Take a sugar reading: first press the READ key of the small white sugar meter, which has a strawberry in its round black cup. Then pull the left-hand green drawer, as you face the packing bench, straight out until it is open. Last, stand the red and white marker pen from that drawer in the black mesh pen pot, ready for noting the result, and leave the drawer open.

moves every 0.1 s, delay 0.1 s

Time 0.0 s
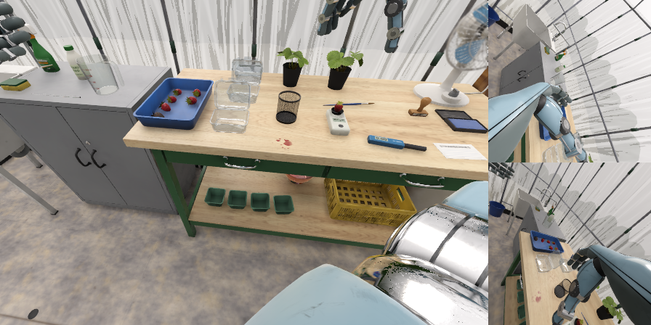C546 R550523359500600500440500580108t516523626i525655627m507655627r489656622l472656603e605537299 L418509337570487570563465430108t516477626i525345627m507345627r489344622l472344603e388558233

hold
Rt507504501i500504499m500501500
Rt536527500i501518492m500513499r500505499
Rt559558483i502532480m499537490r498520493l496505495
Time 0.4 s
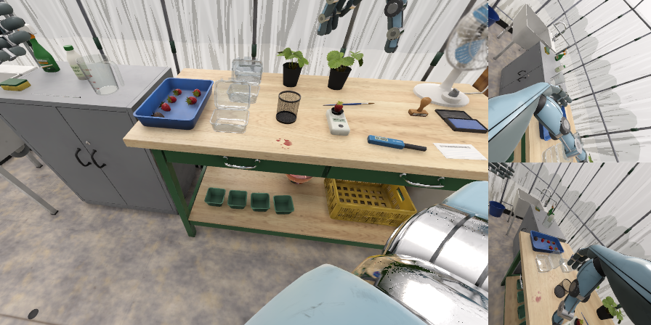C546 R550523359500600500440500580108t518523627i525656627m507655627r489656622l472656603e605537299 L418509337570487570563465430108t516477626i525345627m507345627r489344622l472344603e388558233

Rt554582457i503538468m498545482r495533484l491510489
Rt514587439i503530469m498544468r493537476l486517478
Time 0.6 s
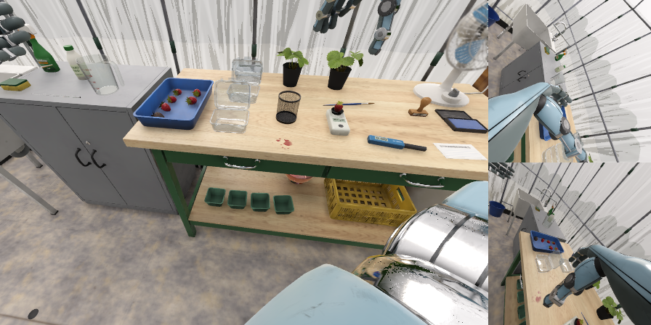C546 R550523359500600500440500580108t553548626i526674619m506672626r488663621l471657602e605537299 L418509337570487570563465430108t516477626i525345627m507345627r489344622l472344603e388558233

Rt483563450m499525476r494528475l487516477
Rt480530476i501506491m500509489r497512487l492508488
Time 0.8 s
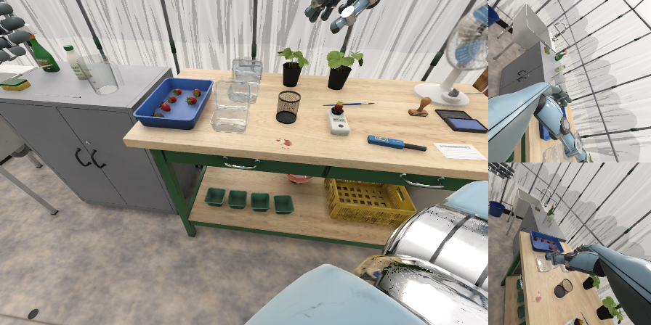C546 R550523359500600500440500580079t585606588i528698596m505704609r484690607l464664595e605537299 L418509337570487570563465430108t516477626i525345627m507345627r489344622l472344603e388558233

Rt491507495i498496505m500499501r499505493
Rt497493509i491469531m499469529r500489512l499499501
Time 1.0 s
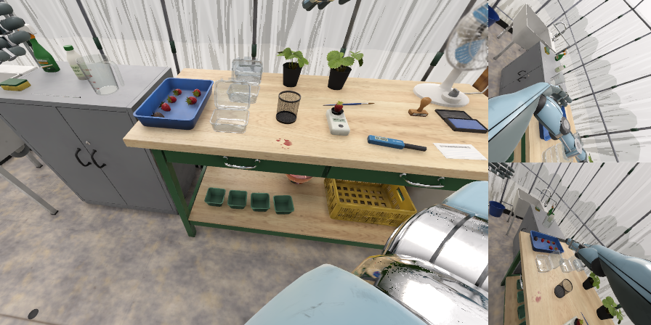C546 R550523359500600500440500580057t566636564i529704588m505715596r481703593l458671585e605537299 L418509337570487570563465430108t516477626i525345627m507345627r489344622l472344603e388558233

Rt492479519i488431544m499409538r503434538l503473521
Rt479466521i492410531m501368497r508378516l514421521
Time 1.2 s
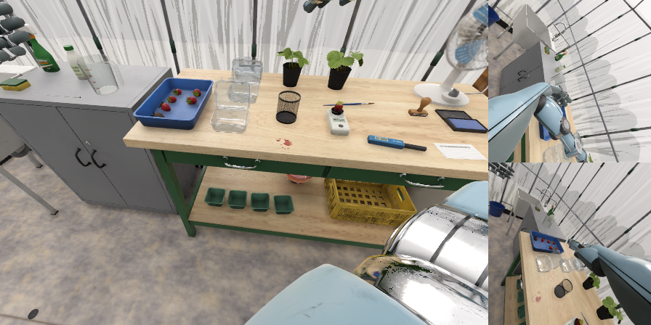C546 R550523359500600500440500580049t565635566i526695600m505707606r481701595l457669588e605537299 L418509337570487570563465430108t516477626i525345627m507345627r489344622l472344603e388558233

Rt465456512i498428511m503393456r509381471l520398486
Rt470465503i500462498m503449449r503430444l515424457
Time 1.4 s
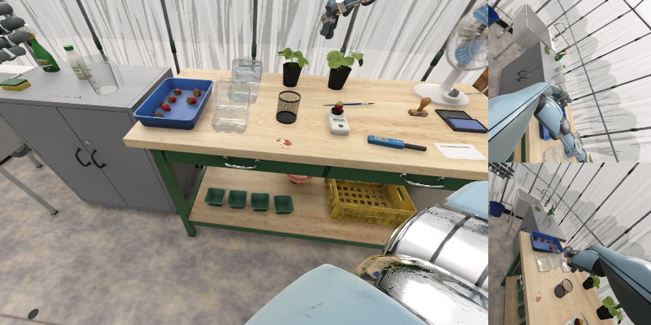C546 R550523359500600500440500580011t560624577i518654628m504650635r483661625l459654603e605537299 L418509337570487570563465430108t516477626i525345627m507345627r489344622l472344603e388558233

Rt480478498i500487498r500479463
Rt492492497i500495499r501496485l504495483
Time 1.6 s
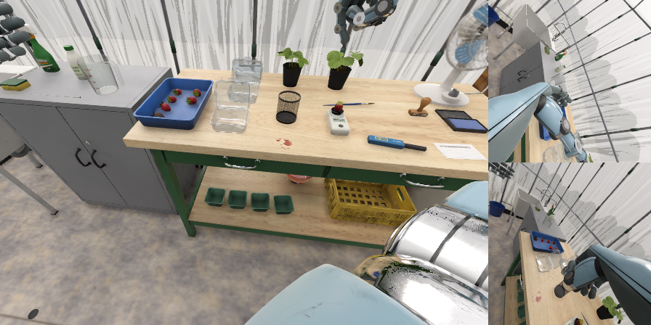C546 R550523359500600500440500580000t532591585i518602631m507571589r489567588l475565585e605537299 L418509337570487570563465430108t516477626i525345627m507345627r489344622l472344603e388558233

Rt496496499i500495499m500499498r501499497
R500503500i500495499r501499497l501499497e498505504 L500503500
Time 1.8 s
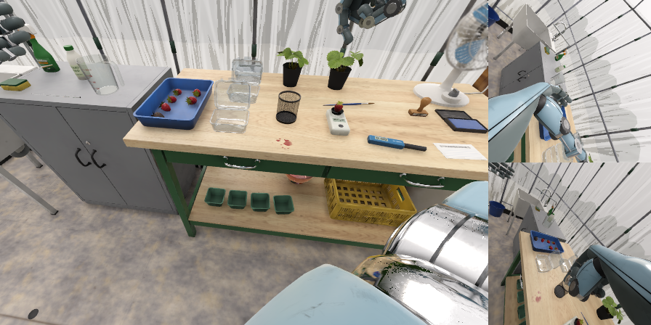C546 R550523359500600500440500580000t525583583i518598630m507570583r490563576l478560569e605537299 L418509337570487570563465430108t516477626i525345627m507345627r489344622l472344603e388558233

R499510500i500495498r500500498e493518511 L499511500e494502494
R499518501t500499500i501495498l500500497e489529516 L499520501e491506491
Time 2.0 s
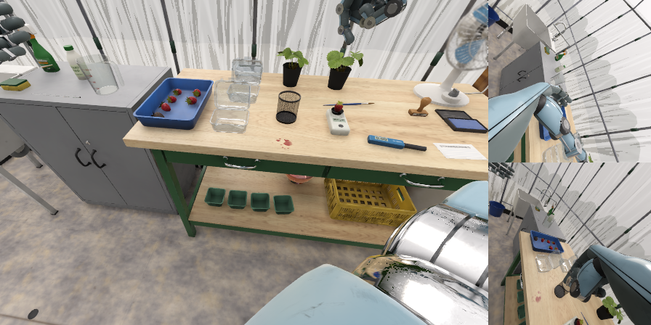C546 R550524359500600500440500580000t523582583i518595630m507569582r491563574l479560568e605538300 L418509337570487570563465430108t516477626i525345627m507345627r489344622l472344603e388558233

R499523501r500501499e489533515 L499524501e492512493
R500525500l500500498e490533513 L500524500e493516495
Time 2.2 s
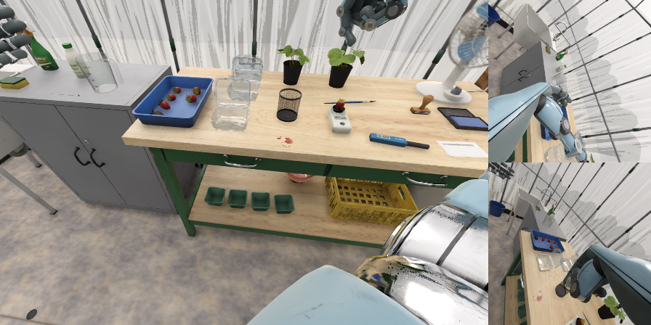C546 R550524358500600500440500580000t523581583i518593628m507569582r490563573l479559566e603541303 L418510336570487570563465431108t516477626i525345627m507345627r489344622l472344603e386556230

R500523499m499500500l500500498e490531513 L500522499e493516497
R500517499e489525514 L501516498e493513500
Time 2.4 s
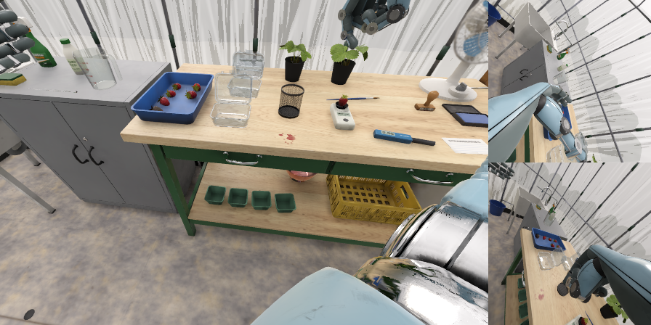C546 R551525357500600500440500580000t524581583i519591628m507569582r491563572l479560565e602544304 L419511335570487570563465431108t516477626i525345627m507345627r489344622l472344603e386555228

R501508499l500501499e491515513 L501508498e494506501
Re494505508 L501500499e497500500
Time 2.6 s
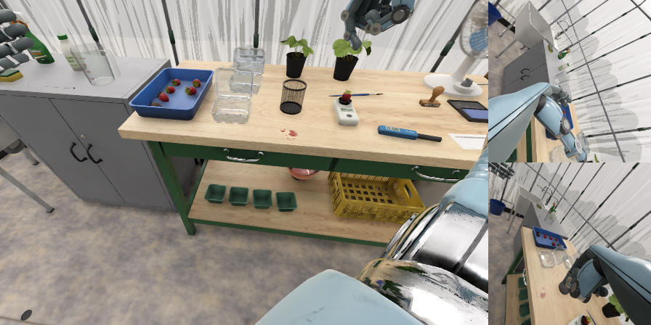C546 R552525356500600500440500580000t524581583i519591628m507569582r491563572l478560564e600546306 L420511334570487570563465431108t516477626i525345627m507345627r489344622l472344603e385554227

Ri501499500
R500500498
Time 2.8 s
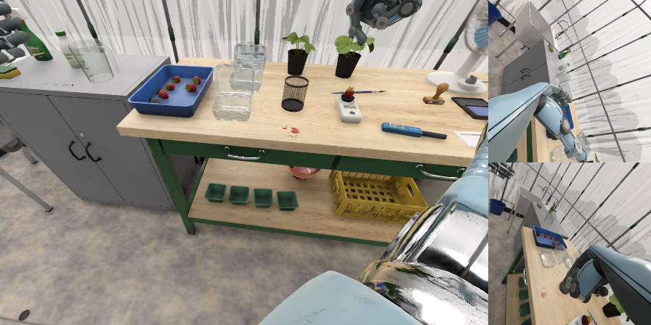C546 R553523355500600500440500580000t524581583i519591628m506569582r491563572l478560563e599544307 L420508333570487570563465431108t516477626i525345627m507345627r489344622l472344603e385551226

hold
hold
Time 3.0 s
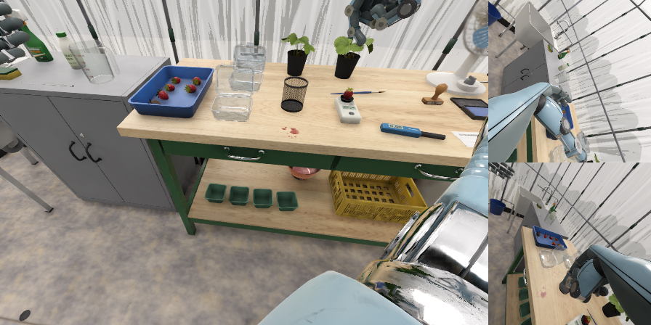C546 R553523355500600500440500580000t524581583i520590628m506569582r491563572l478561563e599545308 L420509333570487570563465430108t516477626i525345627m507345627r489344622l472344603e384551226

R504504504501502500500e504504494
R510511510503505501500e508511487 L500500499
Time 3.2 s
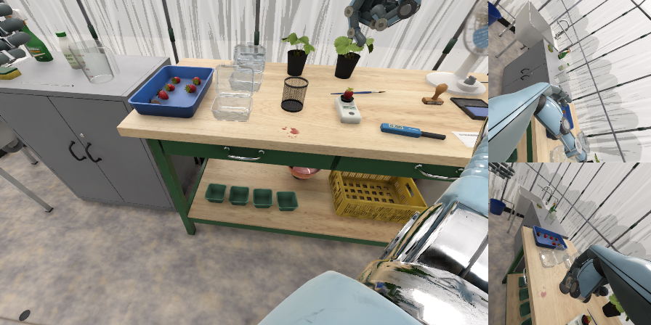C546 R553523355500600500440500580000t524581583i520590628m506569582r491563572l478561563e599545308 L420509333570487570563465431108t516477626i525345627m507345627r489344622l472344603e385551226

R517520518505509502500i499500500m501500500e511519480
R523526526508513502500e511525476
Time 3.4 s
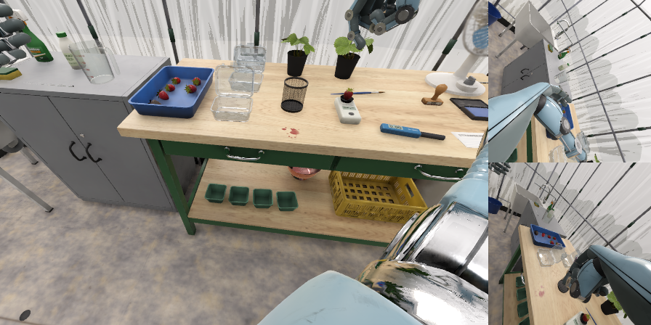C546 R554526357499600502443498582000t524581583i520590628m506569582r491563572l478561563e601547305 L420509333570487570563465430108t516477626i525345627m507345627r489344622l472344603e385551226

R526529530509515502500
R528530531509515502500
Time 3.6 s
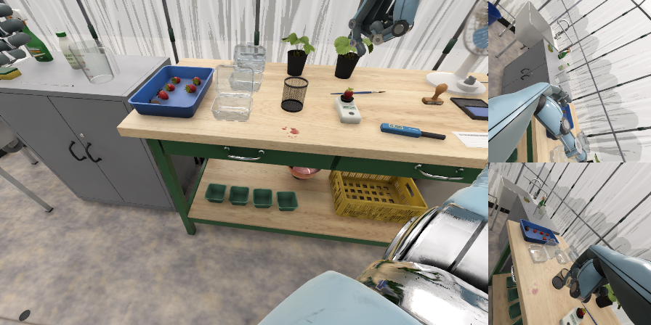C546 R559531363498600507451493587000t524581583i519590628m507568582r491563572l478561563e603552300 L420509333570487570563465430108t516477626i525345627m507345627r489344622l472344603e385551226

R527530531510515502500
R527530532510516502500
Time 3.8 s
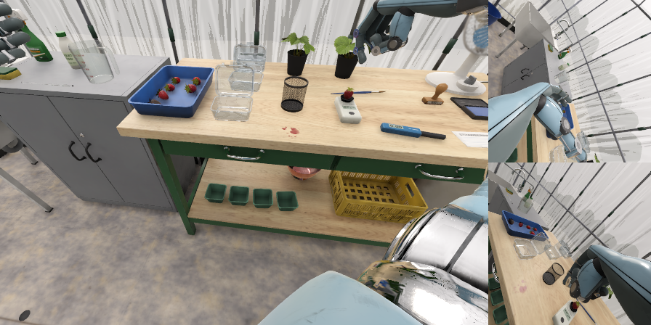C546 R565538370498599514461487591000t524581583i519590628m507568582r491563572l478561563e603559296 L420509333570487570563465430108t516477626i525345627m507345627r489344622l472344603e385551226

R527531531510516502500
R527532531510515502500
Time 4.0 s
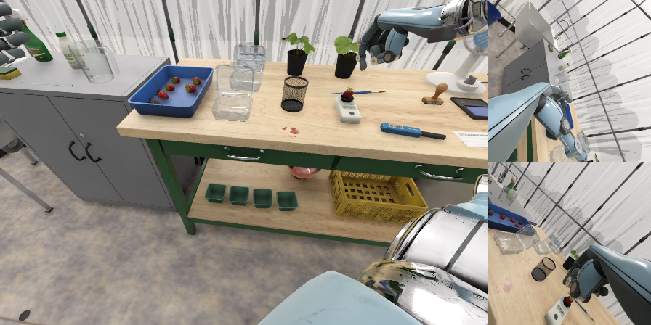C546 R572544378498598521472480594000t524581583i519590628m507568582r491563572l478561563e602567293 L420509333570487570563465431108t516477626i525345627m507345627r489344622l472344603e384551226

R527534530509515502500
R527535528509516502500
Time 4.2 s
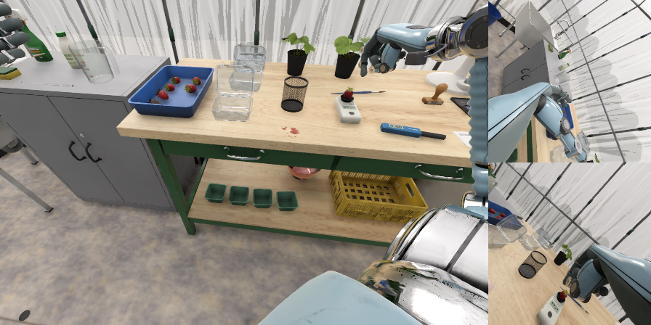C546 R578551385499596528483473595000t524581583i519590628m507568582r491563572l478561563e600574290 L420509333570487570563465431108t516477626i525345627m507345627r489344622l472344603e384551226

R525536525509515502500
R523536522509513502500
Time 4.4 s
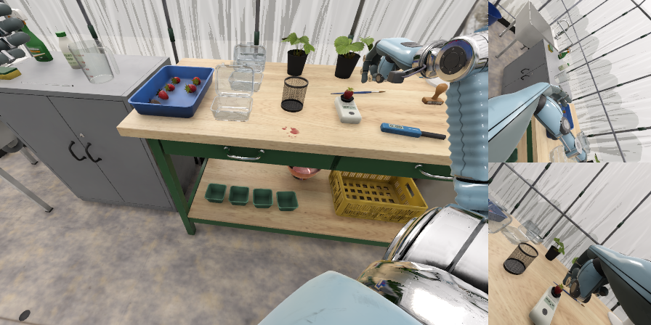C546 R584559391501594533495467594000t524581583i519590628m507568582r491563572l478561563e596580288 L420509333570487570563465431108t516477626i525345627m507345627r489344622l472344603e384551226

R519531517507511501500
R514523511505508501500
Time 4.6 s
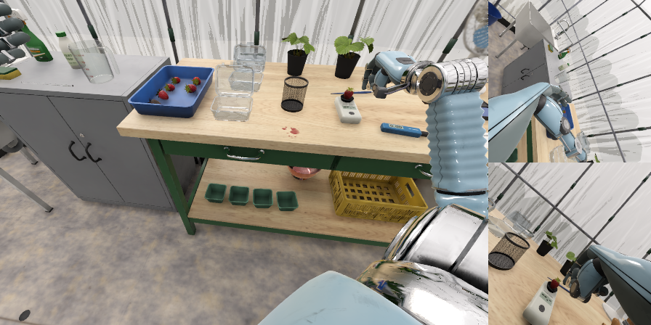C546 R589567396504592539505461592000t524581583i519590628m507568582r491563572l478561563e592587286 L420509333570487570563465431108t516477626i525345627m507345627r489344622l472344603e385551226

R507513506503505501500
R502505503
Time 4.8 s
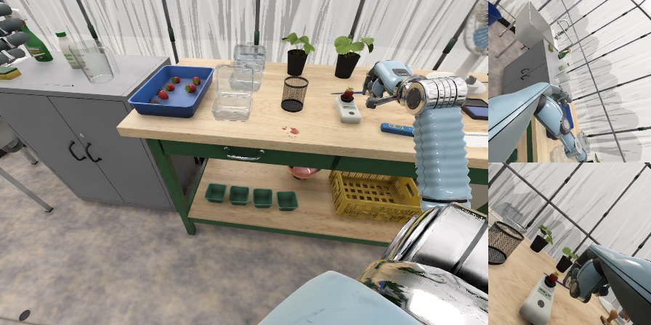C546 R593572399505591542511458590000t524581583i519590628m507568582r491563572l478561563e588591285 L420509333570487570563465431108t516477626i525345627m507345627r489344622l472344603e385551226

R500500501501501499500
hold
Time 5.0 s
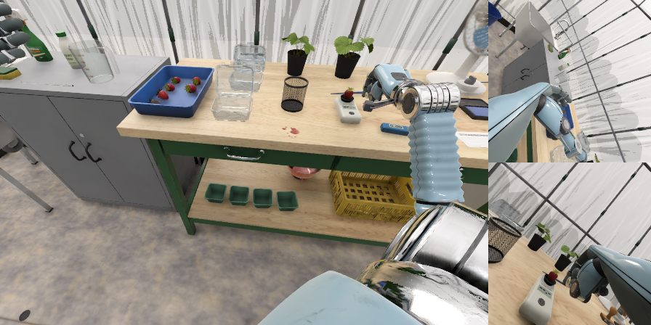C546 R593573400506590543513457589000t524581583i519590628m507568582r491563572l478561563e587592286 L420509333570487570563465431108t516477626i525345627m507345627r489344622l472344603e385551226

hold
hold
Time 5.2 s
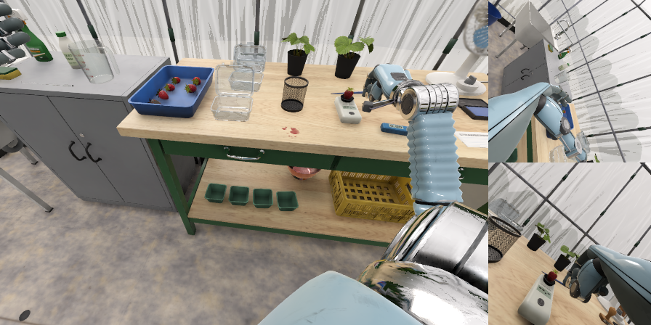C546 R594573400507590543513456589000t524581583i519590628m507568582r491563572l478561563e587592285 L420509333570487570563465431108t516477626i525345627m507345627r489344622l472344603e385551226

R499501500
R497509499
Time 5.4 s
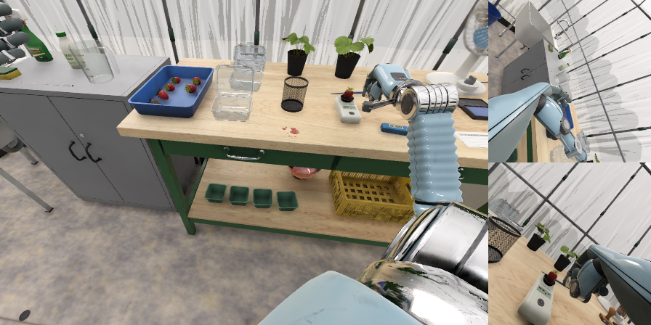C546 R593573400507590543513456589000t524581583i519590628m507568582r491563572l478561563e587592286 L420509333570487570563465430108t516477626i525345627m507345627r489344622l472344603e385551226

R494517499
R492520499
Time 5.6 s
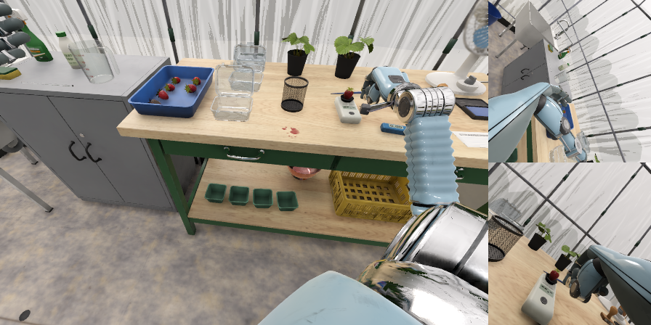C546 R593576400507590543513456589000t524581583i519590628m507568582r491563572l478561563e586593285 L420509333570487570563465430108t516477626i525345627m507345627r489344622l472344603e385551226

R492519500
R494517500
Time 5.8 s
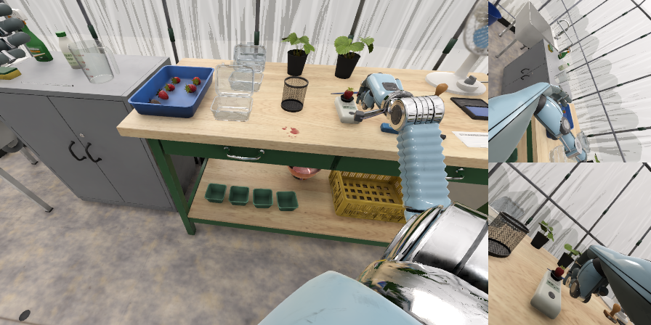C546 R591580400507590543513456589000t524581583i519590628m507568582r491563572l478561563e584595283 L420509333570487570563465431108t516477626i525345627m507345627r489344622l472344603e385551226

R496515499
R497512499
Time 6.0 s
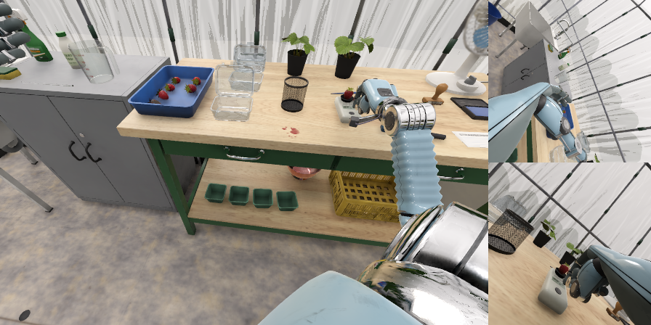C546 R590584400507590543513456589000t524581583i519590628m507568582r491563572l478561563e582597282 L420509333570487570563465431108t516477626i525345627m507345627r489344622l472344603e385551226

R499509500
R500508500
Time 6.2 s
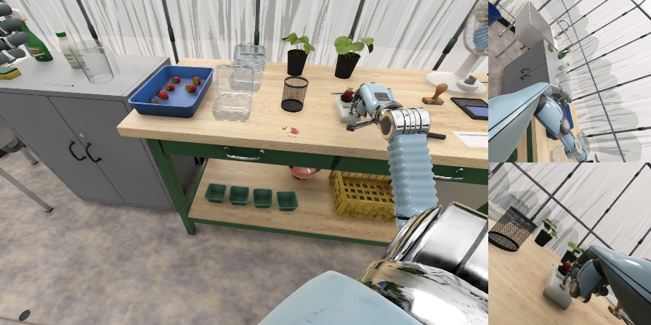C546 R589586400507590543513456589000t524581583i519590628m507568582r491563572l478561563e581599281 L420509333570487570563465430108t516477626i525345627m507345627r489344622l472344603e385551226

R500507499
R500505499
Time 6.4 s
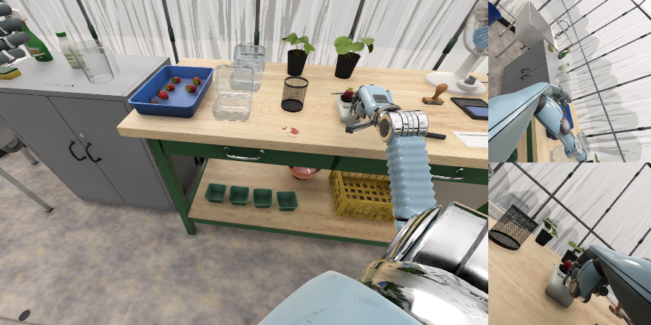C546 R589588400507590544513456589000t524581583i519591628m507568582r491563572l478561563e581599281 L420509333570487570563465430108t516477626i525345627m507345627r489344622l472344603e385551226

R500504500i500498500
R500496501
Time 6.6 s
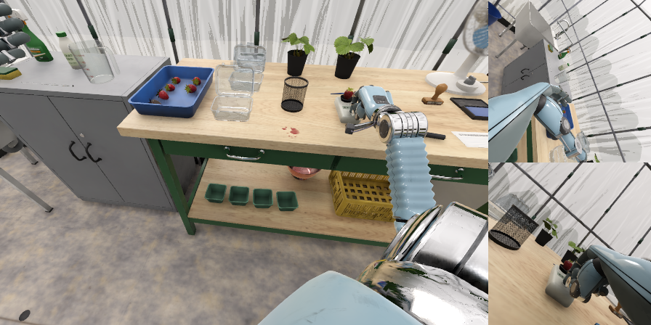C546 R589588400507590544513455589000t524581583i519592628m507569582r491563572l478561563e580599280 L420509333570487570563465430108t516477626i525345627m507345627r489344622l472344603e385551226

R500487500
R500478500i499498500
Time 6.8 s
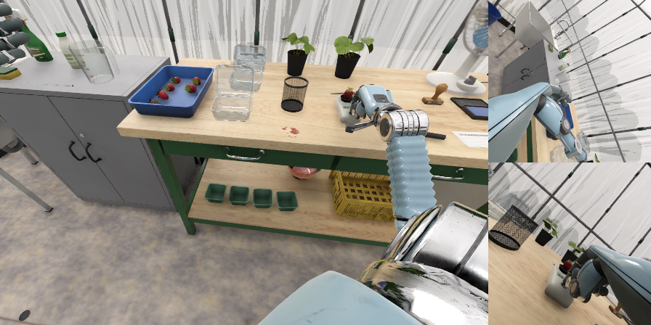C546 R589587400507590543513456589000t524581583i519590628m507568582r491563572l478561563e581599281 L420509333570487570563465431108t516477626i525345627m507345627r489344622l472344603e385551226

R500474499i500499500
R500477500
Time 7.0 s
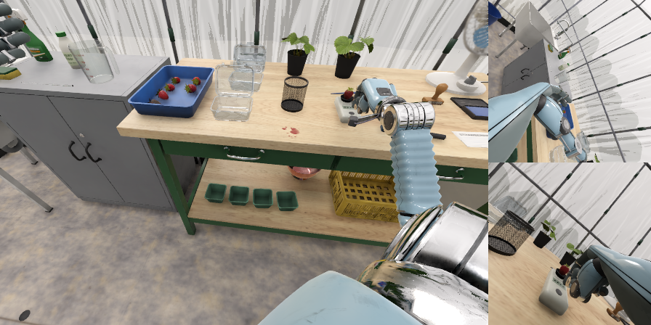C546 R589581400507590543513456589000t524581583i518590628m507568582r491563572l478561563e582597282 L420509333570487570563465430108t516477626i525345627m507345627r489344622l472344603e385551226

R500483500
R501491500
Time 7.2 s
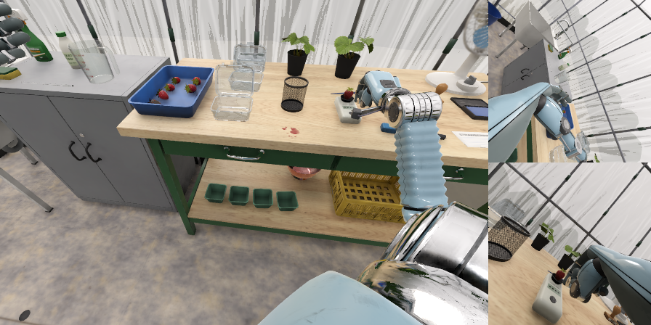C546 R589577400507590543513456589000t524581583i519590628m507568582r491563572l478561563e583595284 L420509333570487570563465430108t516477626i525345627m507345627r489344622l472344603e385551226

Ri499500500
R500499499
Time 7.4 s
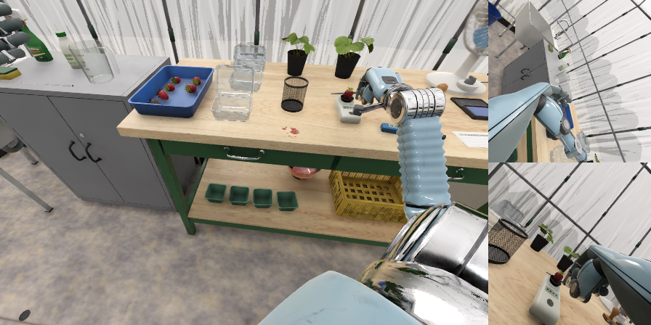C546 R589575400507590543513456589000t524581583i519590628m507568582r491563572l478561563e584594285 L420509333570487570563465430108t516477626i525345627m507345627r489344622l472344603e385551226

hold
hold
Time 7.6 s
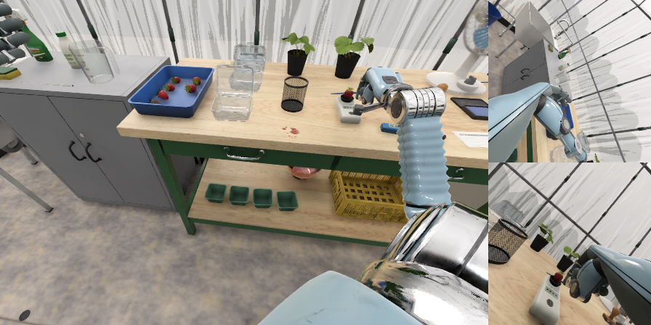C546 R589575400507590543513456589000t524581583i518590628m507568582r491563572l478561563e584594285 L420509333570487570563465430108t516477626i525345627m507345627r489344622l472344603e385551226

Rt499500506i500509503m499502505
Rt497491529i499524505m498508521
R500500500t495467543i501545503m497543543l501500500
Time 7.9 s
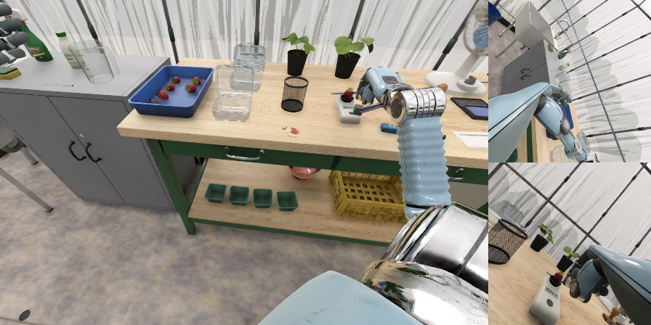C546 R589575400507590543513456589000t524581583i518590628m507568582r491563572l478561563e584594285 L420509333570487570563465430108t516477626i525345627m507345627r489344622l472344603e385551226

Rt494450536i504543500m497565540
Rt496452516i507537495m499575521l501500500
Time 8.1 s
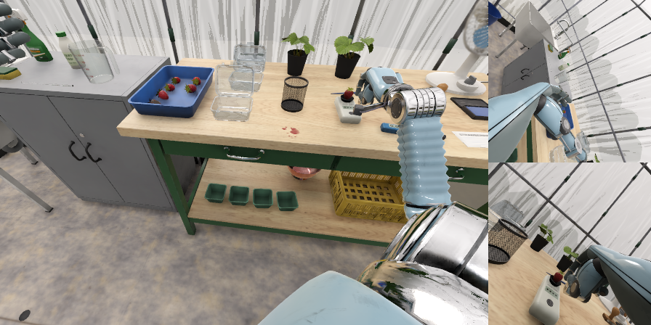C546 R589575400507590543513456589009t521572611i518615633m506579607r491563572l479561563e584594285 L420509333570487570563465430108t516477626i525345627m507345627r489344622l472344603e385551226

Ri507523494m502548502l501500500
Rt499487498m502524497
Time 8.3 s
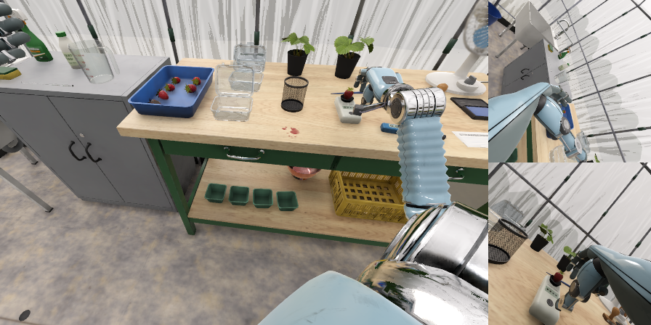C546 R589575400507590543513456589086t517535629i522643631m504632630r491563572l479561563e584594285 L420509333570487570563465430108t516477626i525345627m507345627r489344622l472344603e385551226

Ri501505498m502507498
Rt500499499i500501500m501502500
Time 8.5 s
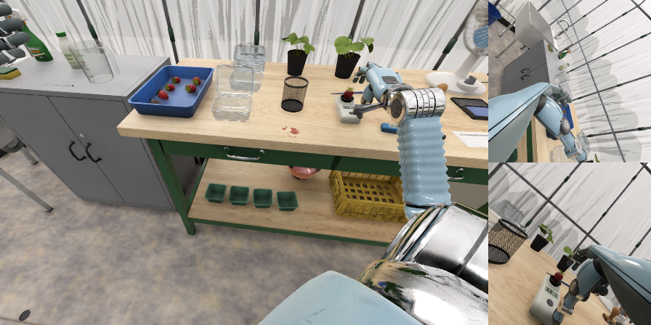C546 R589575400507590543513456589108t516524627i526654628m506653627r491563572l479561563e584594285 L420509333570487570563465430108t516477626i525345627m507345627r489344622l472344603e385551226

hold
hold
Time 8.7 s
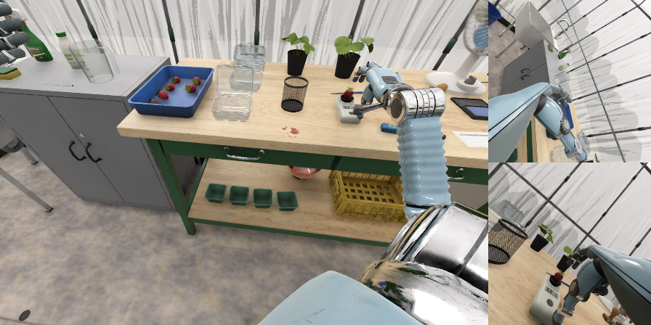C546 R589575400507590543513456589108t516523627i526655627m506655627r491563572l479561563e584594285 L420509333570487570563465430108t516477626i525345627m507345627r489344622l472344603e385551226

R495498495498504500500t500501500
R489496489497508500500t500504501i500496501m500496501r500500498l501500499
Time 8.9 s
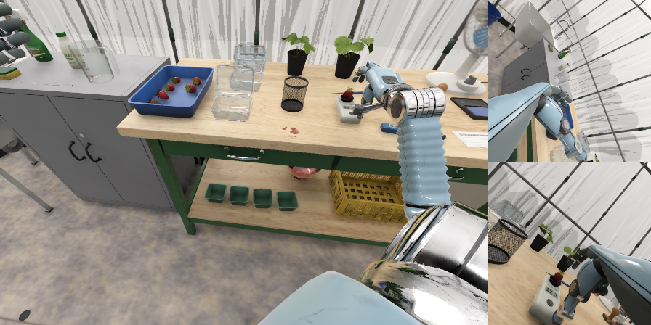C546 R589575400507590543513456589108t516524626i526655627m507655627r491563572l479561563e584594285 L420509333570487570563465430108t516477626i525345627m507345627r489344622l472344603e385551226

R484493482496512499500t500502500i500497500m500497500r500500499l501500500
R480491478495515498500t500505501i500497501m500497501r500500498l501500499
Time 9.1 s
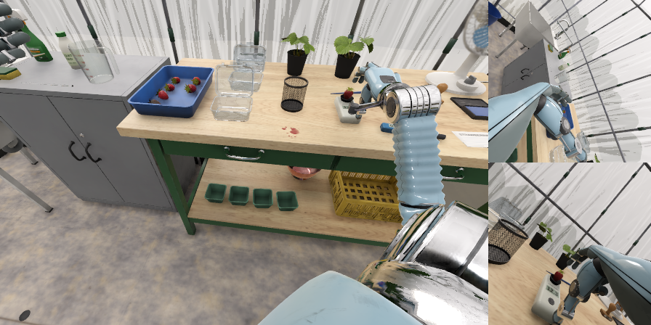C546 R587575397509591541518458589108t516525627i526655628m507654628r491563572l479561563e582596286 L420509333570487570563465431108t516477626i525345627m507345627r489344622l472344603e384551226

R476492475495517497500t500499500i500501500m500501500r500500501l501500500
R473494474496518496500i500500499m500500499
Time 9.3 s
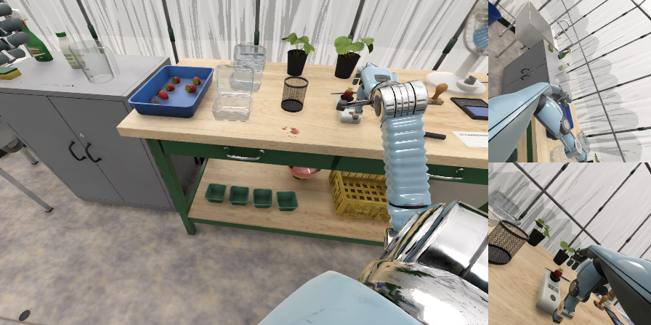C546 R583573392515592536527461588108t517527627i526652628m507652628r491563571l479561562e578597289 L420509333570487570563465431108t516477626i525345627m507345627r489344622l472344603e385551226

R470496473498517494500t500498499i500500499m500500499
R467499471500516492500
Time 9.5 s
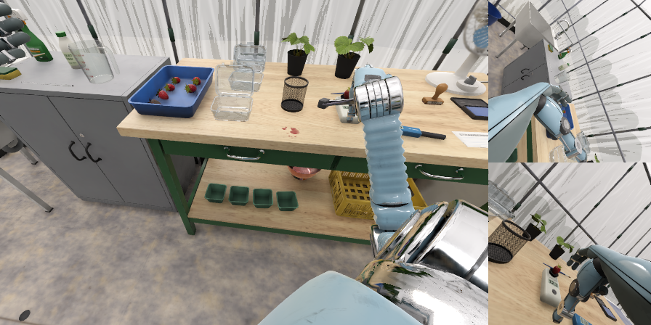C546 R578572387522592531538462584108t516526627i526653628m507652628r491563572l480560562e573599292 L420509333570487570563465431108t516477626i525345627m507345627r489344622l472344603e385551226

R463503471503515490500
R460508471506512489500e473514494
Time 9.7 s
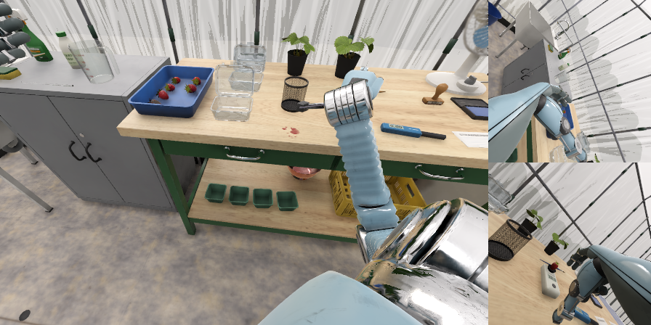C546 R571571380531591529546459579108t516526626i526652627m507652627r491563572l480560562e568600294 L420509333570487570563465431108t516477626i525345627m507345627r489344622l472344603e385551226

R458513472508507488500e473519480
R458517474510503487500
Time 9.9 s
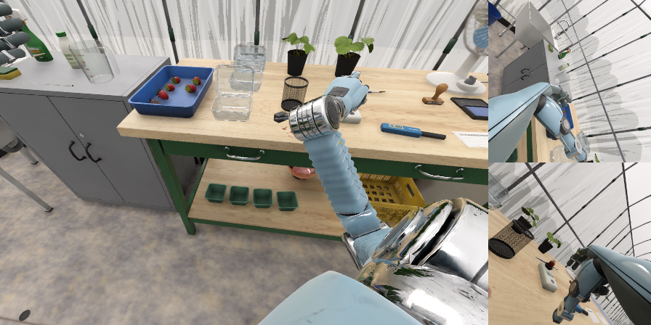C546 R563573374541586530549451572108t517526626i526652627m507652627r491563572l480560562e563604293 L420509333570487570563465431108t516477626i525345627m507345627r489344622l472344603e385551226

R460521477513499488500
R461524480514496489500e503509468
